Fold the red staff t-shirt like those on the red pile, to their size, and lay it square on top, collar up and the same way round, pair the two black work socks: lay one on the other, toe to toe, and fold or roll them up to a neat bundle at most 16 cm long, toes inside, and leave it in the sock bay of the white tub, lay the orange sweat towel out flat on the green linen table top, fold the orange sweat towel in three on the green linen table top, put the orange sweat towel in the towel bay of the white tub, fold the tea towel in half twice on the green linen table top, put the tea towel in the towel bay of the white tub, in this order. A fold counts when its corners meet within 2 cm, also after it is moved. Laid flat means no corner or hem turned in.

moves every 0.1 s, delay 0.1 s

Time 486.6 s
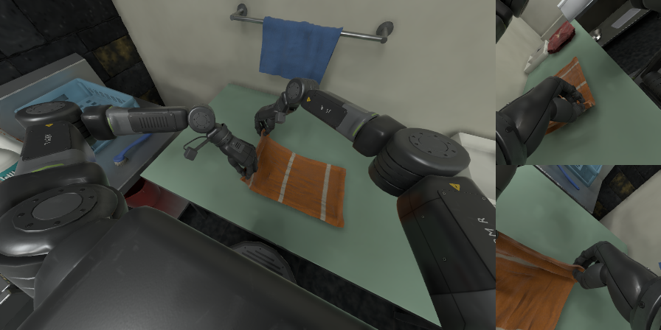C556 R511623369504600498414505550000t517546622i522559626m504555624r488551622l472553609e566564292 L492623323508600496408509538000t519453622i524440626m504447624r487450622l473447609e393567319 E526554

hold
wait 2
L501498498
L502498497
hold
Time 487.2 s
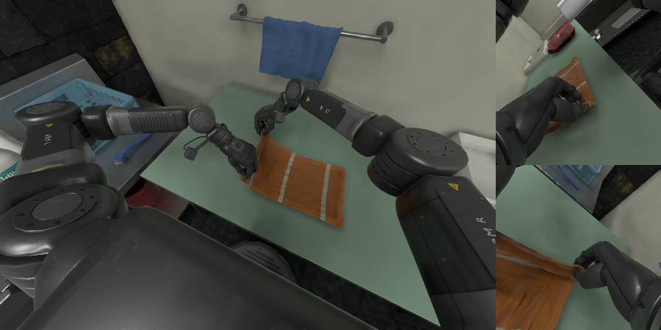C556 R511623369505600498414505550000t517546622i522559626m504555624r488551622l472553609e565564292 L491623323508600496408509538000t519453622i524440626m504447624r487450622l473447609e393567319 E526554

L501499498
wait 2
R501499498 L501499498
R503499497 L502499497 B500502500
R505499496 L505499496 B500505500
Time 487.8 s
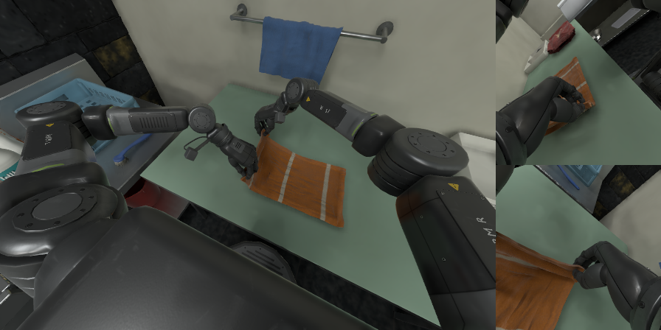C556 R511623369505600498414505550000t517546622i522559626m504555624r488551622l472553609e566564292 L492623323508600496408509538000t519453622i524440626m504447624r487450622l473447609e393567320 E526554

R507498496 L507499495e505498505 B501507500
R508498495 L508499494 B501509500
R511499493 L510499493 B501511501
R514499492 L513499492 B500513501
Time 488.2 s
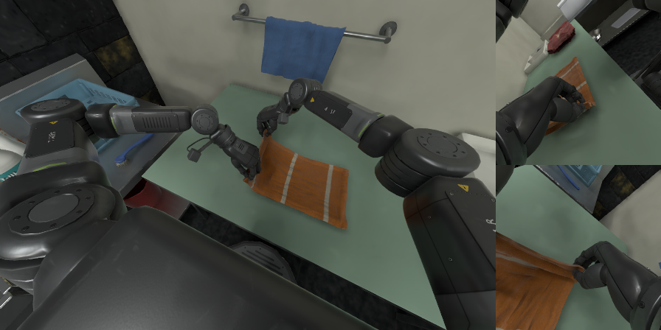C556 R514623368505600498414505551000t517546622i522559626m504555624r488551622l472553609e569563291 L494623322508600496408509538000t519453622i524440626m504447624r487450622l473447609e395566321 E526554

R513498491 L514499491 B501514500
R515498491 L514499491 B501515500
R516499490 L515499490 B501516500
R517499490 L516499490 B501516501
